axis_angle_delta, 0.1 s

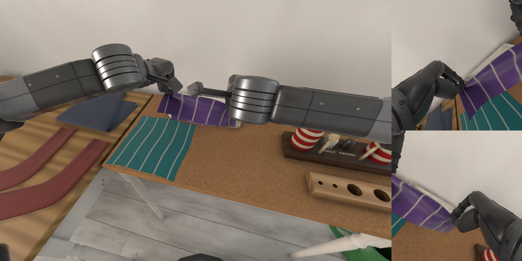R 580 4 155, 38 9 -92, 92 -4 38, 0, tips 14 35 123, 22 46 124, 6 53 122, -10 43 56, -22 42 51. L 593 202 180, 38 9 -92, -92 17 -37, 0, tips 19 -39 124, 28 -50 126, 5 -41 122, -10 -43 56, -22 -42 51. Base. Head 12 36. Camera 182 19 453, 66 16 -73, 20 -98 -4

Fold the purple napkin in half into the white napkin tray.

right position: 1.4 0.0 -0.2; rotation: 0.85 -0.53 0.00 0.6; thumb: 0.3 2.3 -0.9; index: -0.3 -1.2 -0.6; middle: 0.0 -0.5 -0.2; ring: 0.0 -0.1 0.0; little: 0.1 -0.1 0.1
left position: 1.3 -0.1 0.1; rotation: 0.85 -0.53 0.00 0.6; thumb: -0.1 -2.6 -1.2; index: -0.8 1.5 -0.6; middle: -0.1 0.7 -0.5; ring: 0.0 0.0 0.0; little: 0.0 0.0 0.0
base: 0.0 0.0 0.0
head: -0.1 0.0
